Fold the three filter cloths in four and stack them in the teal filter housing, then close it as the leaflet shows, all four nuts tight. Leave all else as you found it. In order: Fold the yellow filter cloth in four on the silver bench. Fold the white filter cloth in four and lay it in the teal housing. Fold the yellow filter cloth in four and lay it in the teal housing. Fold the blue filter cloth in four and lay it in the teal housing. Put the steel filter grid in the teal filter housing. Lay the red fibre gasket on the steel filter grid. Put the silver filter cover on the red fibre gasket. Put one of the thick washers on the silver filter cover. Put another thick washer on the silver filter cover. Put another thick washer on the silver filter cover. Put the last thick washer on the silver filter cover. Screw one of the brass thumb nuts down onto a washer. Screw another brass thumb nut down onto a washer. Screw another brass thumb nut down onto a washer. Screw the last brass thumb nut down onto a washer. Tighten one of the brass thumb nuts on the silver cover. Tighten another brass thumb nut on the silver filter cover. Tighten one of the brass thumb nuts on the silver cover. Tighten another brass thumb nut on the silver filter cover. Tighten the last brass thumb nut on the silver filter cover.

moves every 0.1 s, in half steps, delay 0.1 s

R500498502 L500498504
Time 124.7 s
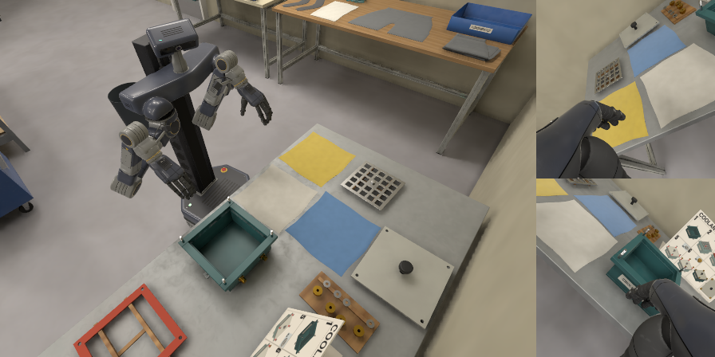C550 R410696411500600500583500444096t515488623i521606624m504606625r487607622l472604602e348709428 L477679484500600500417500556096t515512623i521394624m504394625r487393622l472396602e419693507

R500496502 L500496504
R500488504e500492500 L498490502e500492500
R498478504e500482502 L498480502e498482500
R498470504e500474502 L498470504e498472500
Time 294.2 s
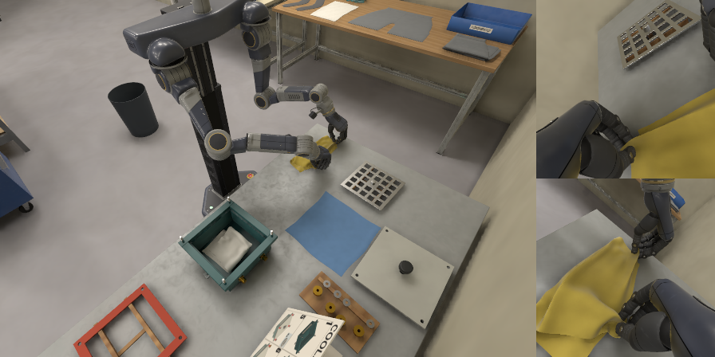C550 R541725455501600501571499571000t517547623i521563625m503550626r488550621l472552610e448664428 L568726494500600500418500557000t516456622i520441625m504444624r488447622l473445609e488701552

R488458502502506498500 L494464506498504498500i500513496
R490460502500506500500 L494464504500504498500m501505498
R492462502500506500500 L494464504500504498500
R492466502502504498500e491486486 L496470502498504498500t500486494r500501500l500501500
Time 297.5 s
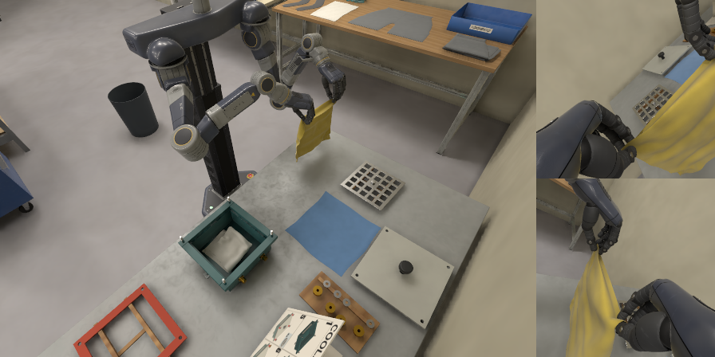C550 R526667462518598504596482519000t517547623i521562625m503550626r488550621l472552610e431645411 L559671498515597479446526580000t518457622i521442626m504445625r488449622l472447609e507696542

hold
hold
hold
hold
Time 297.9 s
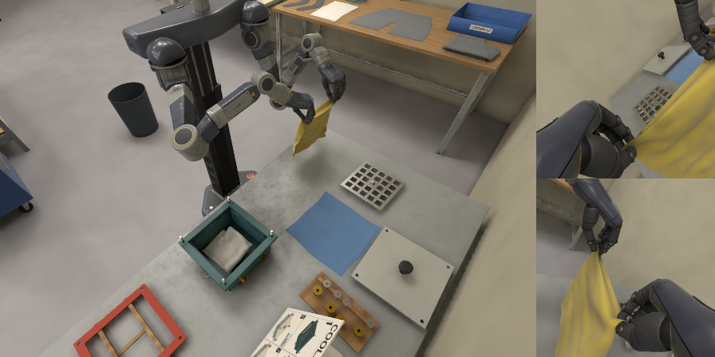C550 R526667462517598504596482519000t517547623i521562625m503550626r488550621l472552610e431645411 L559671498515597479446526580000t518457622i521442626m504445625r488449622l472447609e507696542

R488502506 L490502510
R476504513 L485502519
R469506519 L479504525
R467510519 L477508527t500486494
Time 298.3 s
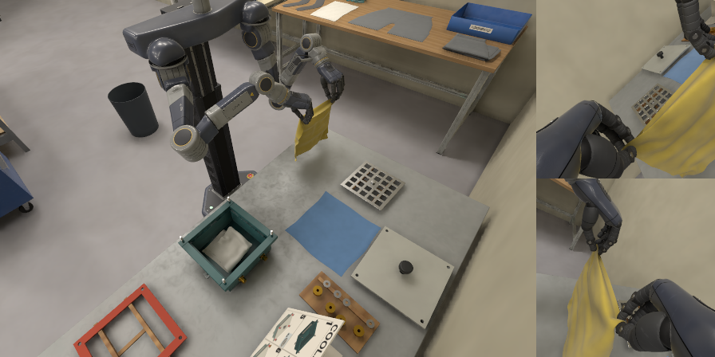C550 R524667464518598504596482519000t517547623i521562625m503550626r488550621l472552610e430646411 L558672500514597479446526580000t518457622i521442626m504445625r488449622l472447609e505697543

R476518513 L485514519
R490522502 L496520508
R506530490498500504500e496506500 L510528496502500502500
R517536479e500504502 L518534487504500504500
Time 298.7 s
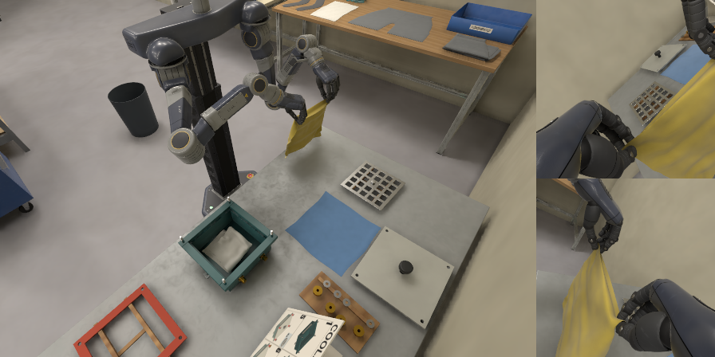C550 R520670467518598504596482519000t517547623i521562625m503550626r488550621l472552610e428649411 L554674503515597479446526580000t518457622i522442626m504445625r488449622l472447609e500699546

R525538475498502504500 L523536481506498504500
R525540475498502504500 L525536481506498502500
R523538475498500504500 L523534481504500502500
R521536477 L521534483504500502500
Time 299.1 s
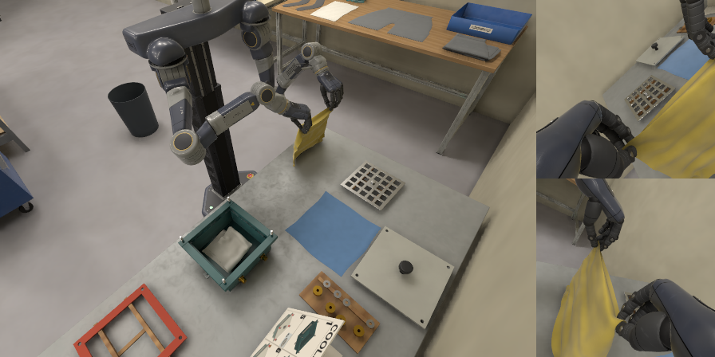C550 R525679462515599503597485519000t517548623i521562625m503550626r488550621l472552610e429651412 L559683499511598482445521581000t518457622i522442626m504445625r488449622l472447609e498699547

R521536477500500502500 L521532483
R521536475500500504500 L521530483502498500500
R521534475 L521530483502498500500
R521534477498502502500e508504504 L521532483502500500500
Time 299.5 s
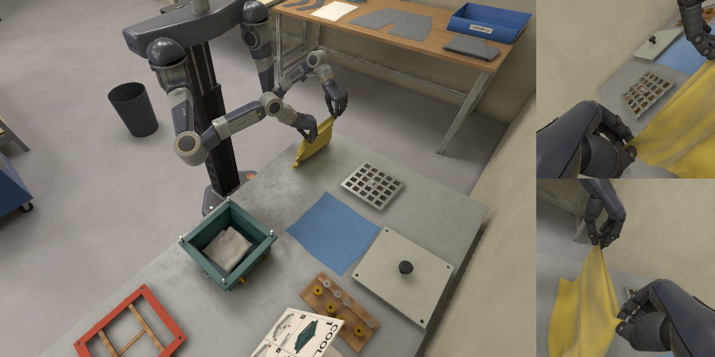C550 R530687457512599503597488520000t517548623i521562625m503550626r488550621l472552610e430653414 L563690495510598485445518581000t518457622i522442626m504445625r488449622l472447609e497699547

R521536477 L521532483502500500500
R521534475498500502500 L523530483502500500500
R521536475 L523530481504500500500
R521536475498500502500 L523530481504498500500
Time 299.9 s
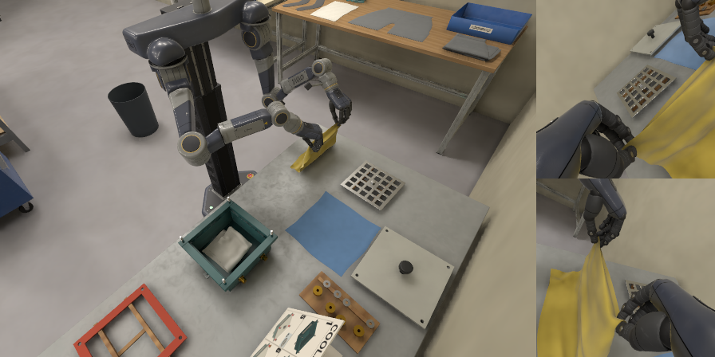C550 R535695452510599503598489519000t517548623i521562625m503550626r488550621l472552610e432655415 L568697491509599486445516582000t518457622i522442626m504445625r488449622l472447609e497699546

R519536475 L521530483502498502500
R521534477498500502500 L521530483502500502500
R519536477 L521532483502500500500
R519536477498502502500 L521532483504498500500
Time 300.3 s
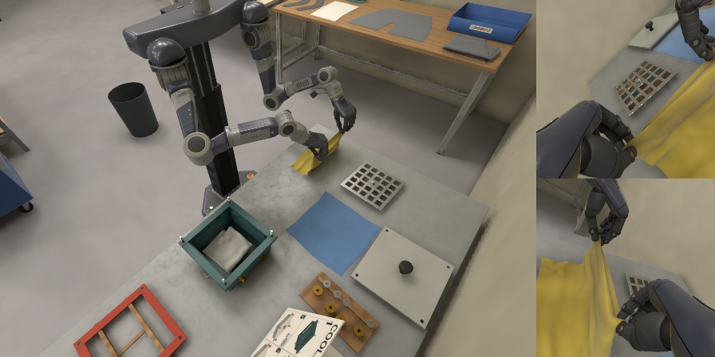C550 R539701448509600502598491520000t517548623i521562625m503550626r488550621l472552610e435657417 L572703487507599488444514582000t518457622i522442626m504445625r488449622l472447609e499699545

R519538477498502504500e522500509 L521532485
R519538477 L521532485504500502500
R519536475498500502500 L521532483504500502500
R519536475498500504500 L521532483504500500500
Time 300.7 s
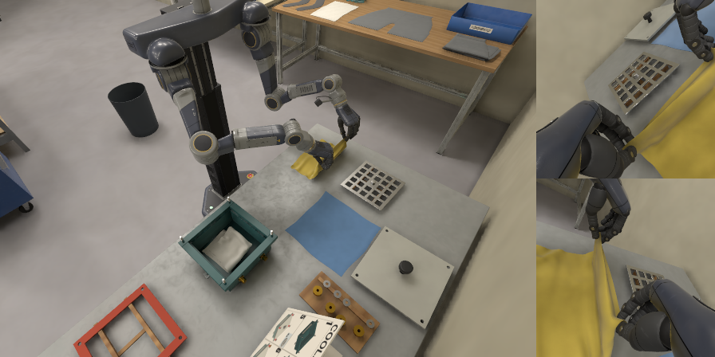C550 R544711443507600502598493519000t517548623i521562625m503550626r488550621l472552610e439658419 L576712482505599491444510582000t518457622i522442626m504445625r488449622l472447609e501698543

R521536475498500504500 L521534483504500502500
R519536477498502504500 L523530483504498502500
R519532477498502504500 L521526483504498502500
R517528479496500504500 L519524485504500502500
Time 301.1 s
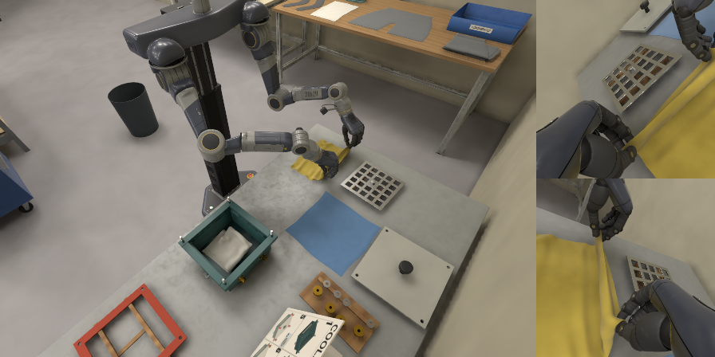C550 R549719439503600502598496520000t517548623i521562625m503550626r488550621l472552610e445660423 L581719478503600494444507583000t518457622i522442626m504445625r488449622l472447609e505697541

R513520481496500504500 L516518489504500500500
R507514486 L512512494
R502506490 L506506498
R498502494
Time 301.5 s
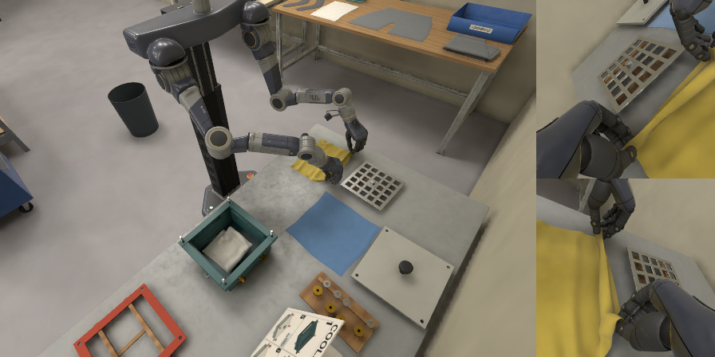C550 R552723436501600500598499520000t517548623i521562625m503550626r488550621l472552610e450660427 L584724475502600497444504583000t518457622i522442626m504445625r488449622l472447609e508695539

hold
hold
R498498500500500500500 L498498500500500500500
hold
hold
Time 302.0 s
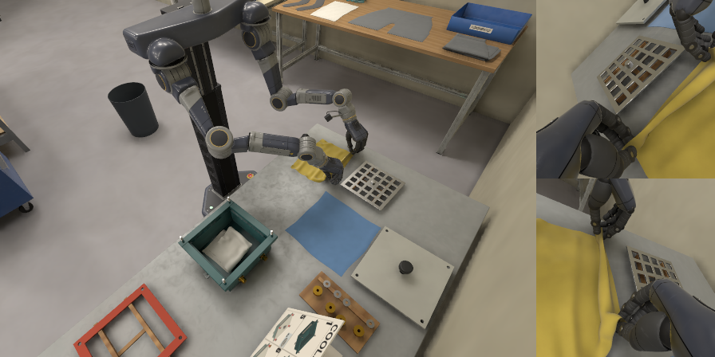C550 R553724436501600500598499520000t517548623i521562625m503550626r488550621l472552610e450660427 L584724475502600497444504583000t518457622i522442626m504446625r488449622l472447609e508695538

hold
R498498502 L498498500
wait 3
L498498502
Rt500513494i499491497m501495497r500503501l500502500 Lt499489496i499510497m500502499r500498500l500498501
Rt499495499i500501499m501508499r499513502l498512501 Lt498504500i499498499m500492501r499487501l498489502
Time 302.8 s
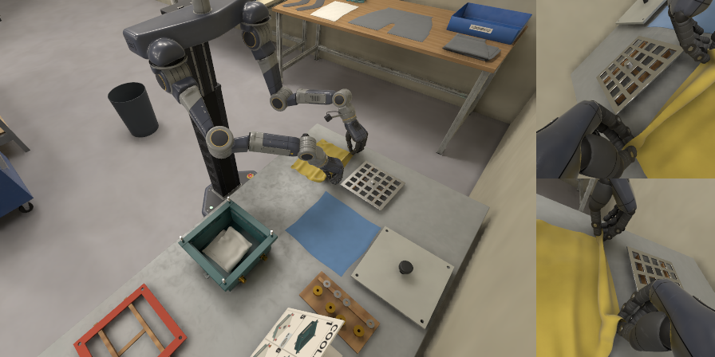C550 R553724436501600500598499520000t517548623i521562625m503550626r488550621l472552610e450660427 L584724474502600497444504583000t518457622i522442626m504446625r488449622l472447609e507695538

Rt498475501i500512500m501519500r499524501l499521501 Lt497522502i500485500m500481501r500477500l499479501
R496498500t498468502i500515500m501522500r500526500l500523500 Lt497528502i500481500m500484500l500478499
Rt499472501i500513500m501515499r501516499 Li500483500m500484500r501490499
Rt500487500i500506500m500512499l502509499 Lt500511500i500492500m500492500r500492499l501491499
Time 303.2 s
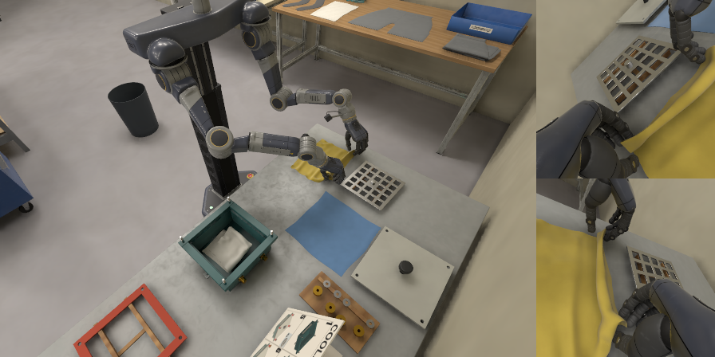C550 R553724436501600500598499520026t515528624i521572625m504567626r487572623l471572611e450660427 L584724475502600497444504583029t515474624i521429626m504430625r487429622l471428611e507695539

Rm500507500r500501499l501504499 Li500498500
Lr500496500
Rm500501500
hold
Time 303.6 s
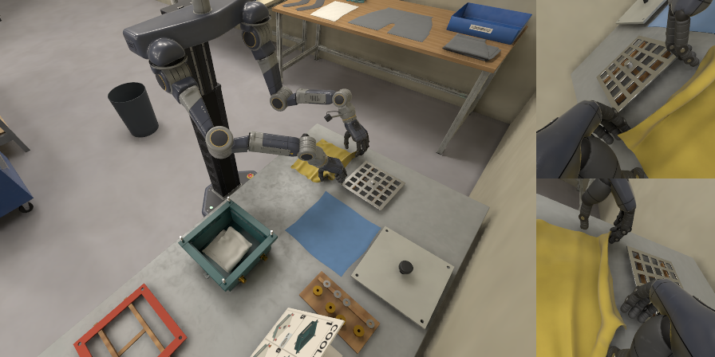C550 R553724436501600500598499520048t515515624i521578625m504578625r487579621l472581609e450660427 L584724474502600497444504583048t515485624i521422626m504422625r488421622l472419610e507695538

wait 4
R496498500
hold
hold
hold
R496486498500504500500 L500486504
R494472496500508500500 L502472506
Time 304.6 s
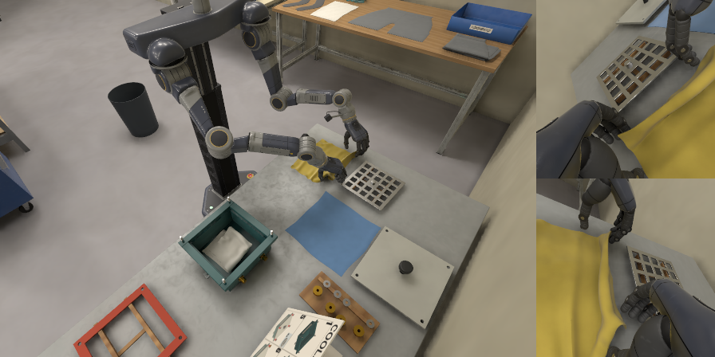C550 R552724436501600500598499520048t515515624i521578625m504578625r487579621l472581609e450660427 L584724474502600497444504583048t515485624i521422626m504422625r488421622l472419610e507695538

R492462498500512500500 L500462506
R488462506500514502500 L496462506
R484470511500518500500 L490468510
R481478515500522500500 L484478513502500500500
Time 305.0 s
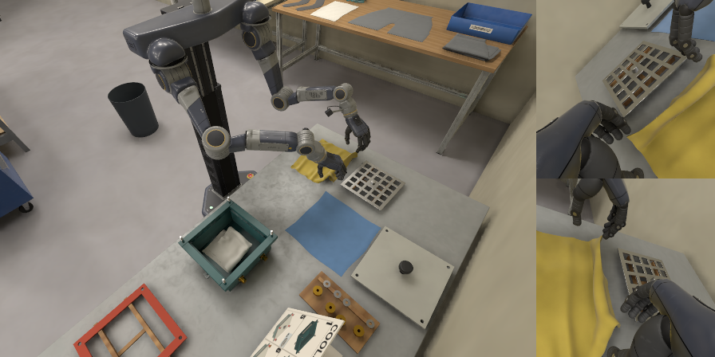C550 R551717436500600500599500512048t515515624i521578625m504578625r487579621l472581609e448658424 L584717476502600497444504583048t515485624i521422626m504422625r488421622l472419610e509694538

R473486519500526502500 L479484517
R471488523500528500500e486494489 L475486521
R465490527500530500500 L471488525500500502500
R461490532500532500500 L467490529502502502500
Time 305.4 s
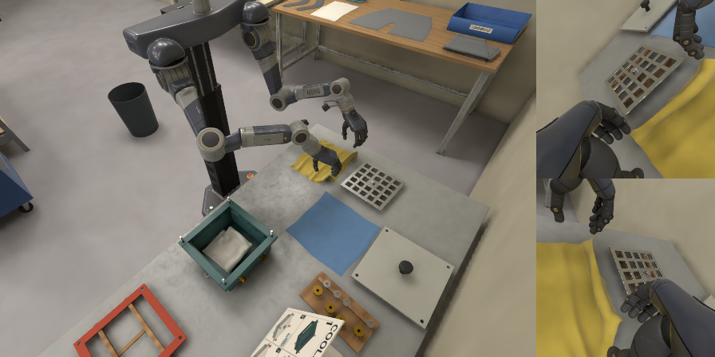C550 R546713439500600500600500493048t515515624i521578625m504578625r487579621l472581609e444657421 L580714479502600497444503583048t515485624i521422626m504422625r488421622l472419610e507696539

R455494536500534502500 L461492534
R453494538500534502500 L457494536502500502500
R453494538500534500500e496516506 L455494536502500502500
R455496536500532500500e500514508 L459496534502502502500
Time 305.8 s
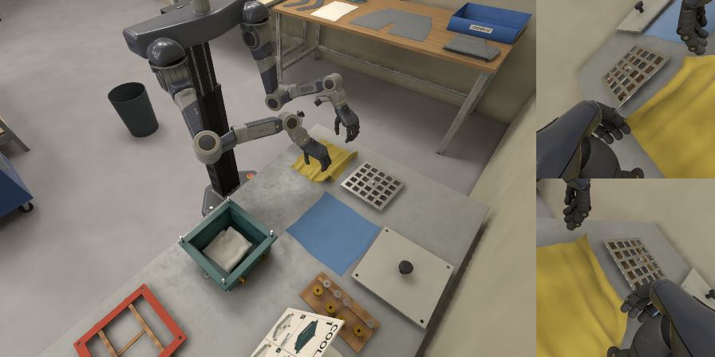C550 R539712445500600500596500471048t515515624i521578625m504578625r487579621l472581609e440660421 L573712485501600498445502583048t515485624i521422626m504422625r488421622l472419610e501698544

R463498531500526500500e502514510 L465498527502502502500
R473500525500518500500e504510508 L475500519
R484500513500510502500 L486500511
R494500504
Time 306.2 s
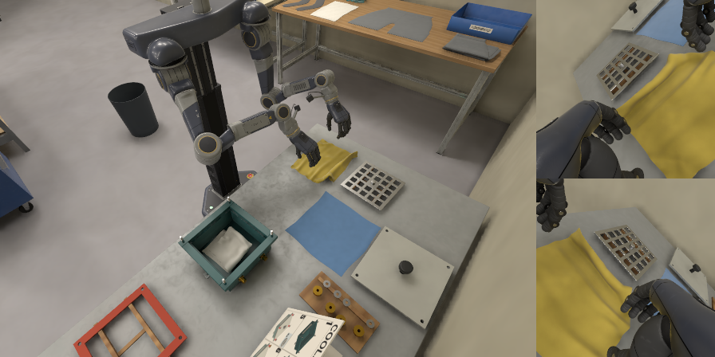C550 R530711453501600500587499450048t515515624i521578625m504578625r487579621l472581609e440663422 L565712492500600500445501584048t515485624i521422626m504422625r488421622l472419610e495700547

L498498500
hold
hold
hold
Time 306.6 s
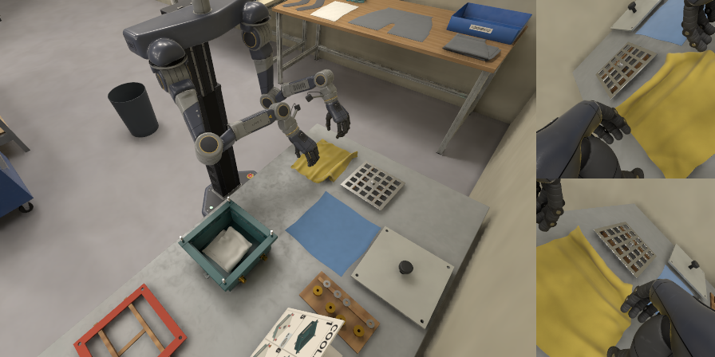C550 R529711454500600500586500449048t515515624i521578625m504578625r487579621l472581609e441663422 L565712492500600500445500584048t515485624i521422626m504422625r488421622l472419610e495700548

hold
L496500500
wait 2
L498498502
hold
R500500496 L500500498
R504500490 L506500488
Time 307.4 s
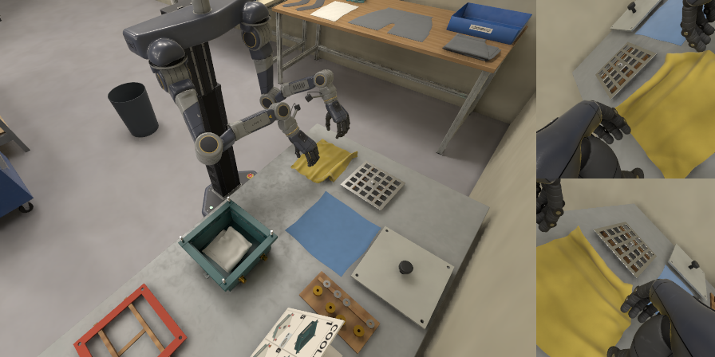C550 R529711454500600500586500449048t515515624i521578625m504578625r487579621l472581609e441663422 L564712492500600500445500584048t515485624i521422626m504422625r488421622l472419610e495700548

R509504480 L509502478
R515508471 L515506469
R519512467 L517512465
R519516467 L517516463500500500500
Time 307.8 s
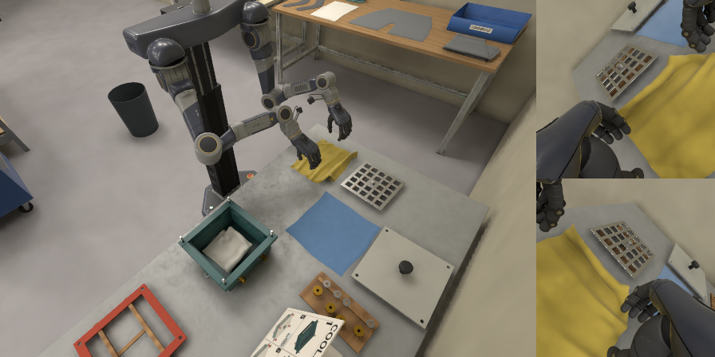C550 R531712449500600500586500449048t515515624i521578625m504578625r487579621l472581609e440663422 L567713488500600500445500584048t515485624i521422626m504422625r488421622l472419610e498699546

R519520471 L517522467
R517524475 L517524471
R515528481e506500504 L513526475
R511530486 L509528480
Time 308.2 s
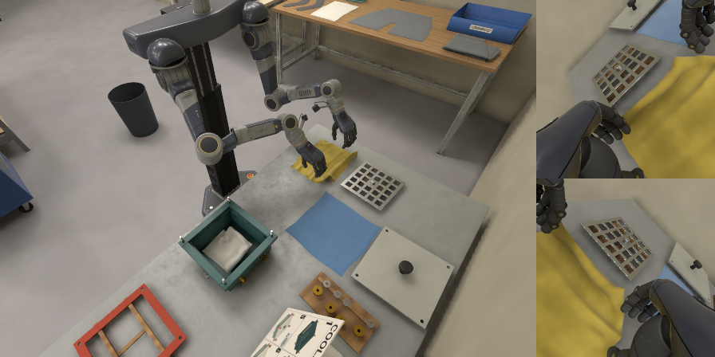C550 R536717443500600500586500449048t515515624i521578625m504578625r487579621l472581609e441663423 L571718480500600500445500584048t515485624i521422626m504422625r488421622l472419610e501698543

R508526490 L505528486
R504522494 L504522492
R502514496 L502514496
hold
